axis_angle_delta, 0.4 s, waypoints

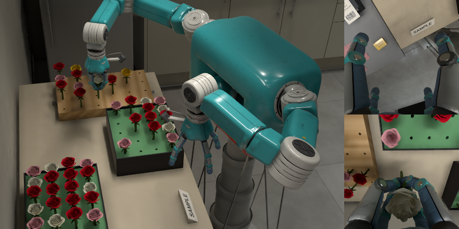R 399 -351 190, 1 0 -100, 88 47 1, 1, tips 0 -6 123, 7 0 123, 0 9 123, -7 0 123. L 350 227 305, -1 0 -100, 0 -100 0, 126, tips 0 73 123, 73 0 123, 0 -73 123, -73 0 123. Base. Camera 951 1118 1259, -40 -68 -61, -87 49 3

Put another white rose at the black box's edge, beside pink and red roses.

right position: -6.3 13.5 0.6; rotation: 0.84 0.51 -0.18 0.3; gripper: 0.0; thumb: 0.0 1.1 -0.6; index: -1.7 0.1 -1.1; middle: 0.0 -2.0 -1.3; ring: 1.7 0.1 -1.1
left position: 0.0 0.0 0.0
base: 0.0 0.0 0.0
